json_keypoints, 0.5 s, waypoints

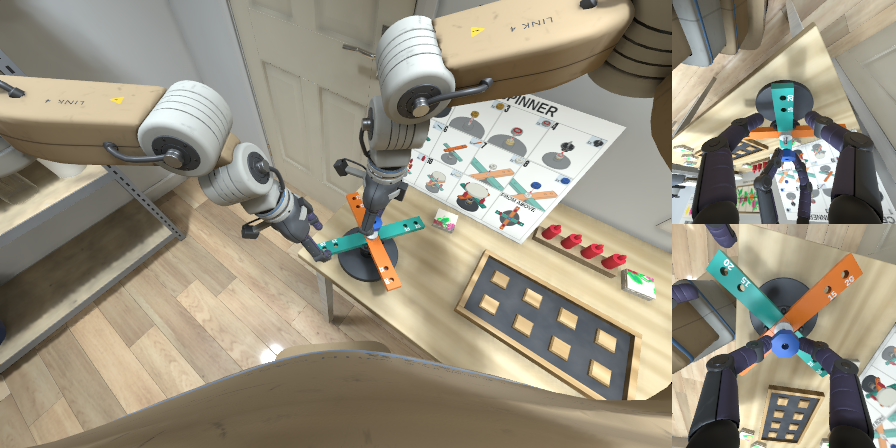R 371 -100 142, 0 0 -100, 85 -53 0, 25, tips 0 -20 146, 0 22 146. L 344 8 134, 10 -41 -91, 97 23 0, 48, tips 0 33 146, 0 -32 147. Base. Camera 90 -4 587, 54 -3 -84, -6 -100 0
{"right": {"points": [370.4, -99.7, 262.2, 351.4, -87.8, 142.2, 389.7, -111.7, 142.2], "thumb": [0.0, -19.8, 145.5], "index": [0.0, 22.0, 146.0]}, "left": {"points": [331.8, 56.9, 243.3, 376.7, 15.9, 134.4, 310.5, -0.1, 134.4], "thumb": [0.0, 32.8, 145.9], "index": [0.0, -31.9, 146.8]}, "base": [0.0, 0.0, 0.000]}

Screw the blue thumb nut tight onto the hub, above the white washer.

{"right": {"points": [369.5, -101.5, 261.8, 356.7, -93.7, 141.8, 382.5, -109.5, 141.8], "thumb": [0.0, -1.3, 138.0], "index": [0.0, -5.8, 134.7]}, "left": {"points": [331.0, 57.2, 244.9, 376.1, 16.2, 136.1, 309.6, 0.2, 136.1], "thumb": [0.0, 32.6, 145.9], "index": [0.0, -32.4, 146.1]}}
